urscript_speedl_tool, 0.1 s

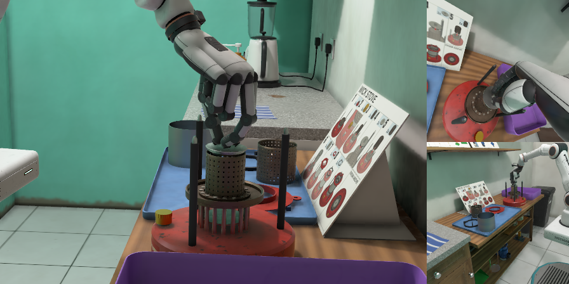R 28 259 1114, 0 100 0, 86 0 -50, 4, tips 21 54 176, 34 82 178, 8 78 177, -14 61 79, -31 60 72. Camera 492, 1 24 97, 100 -3 0

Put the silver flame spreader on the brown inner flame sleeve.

speedl(in_tool([-0.001, 0.000, 0.023, 0.00, 0.00, 0.00]), a=5)
rq_move(255)
set_thumb([0.000, 0.000, 0.000])
set_index([0.000, 0.000, 0.000])
set_middle([0.000, 0.000, 0.000])
set_ring([0.000, 0.000, 0.000])
set_little([0.000, 0.000, 0.000])
